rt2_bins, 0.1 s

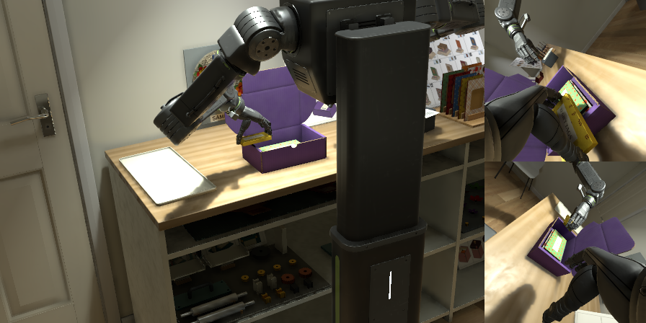R 449 -227 1002, 17 -3 -98, 16 99 0, 81, tips 13 -8 104, 18 86 105, 4 87 105, -11 87 102, -23 86 87. L 442 96 942, 14 -4 -99, -4 100 -5, 81, tips 12 14 101, 18 -93 102, 4 -93 104, -10 -92 100, -23 -87 86. Base. Camera -1139 696 1597, 87 -30 -40, -36 -93 -7

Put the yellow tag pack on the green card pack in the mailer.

0 128 128 128 128 128 128 0 128 128 128 128 128 128 128 128 128 128 128 128 128 128 128 131 113 128 128 128 128 5 128 128 128 128 128 128 128 128 128 128 128 128 128 128 128 128 128 128
